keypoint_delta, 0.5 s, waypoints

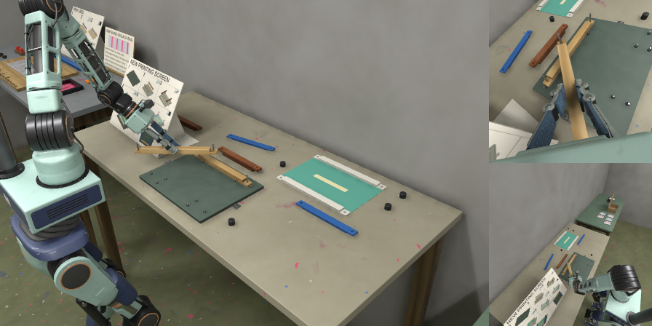R -283 788 1417, 69 72 -8, -9 -2 -100, 23. Base. Camera 879, -2 52 85, 100 4 0

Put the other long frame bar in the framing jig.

R534506408470498385453500440 B500500500
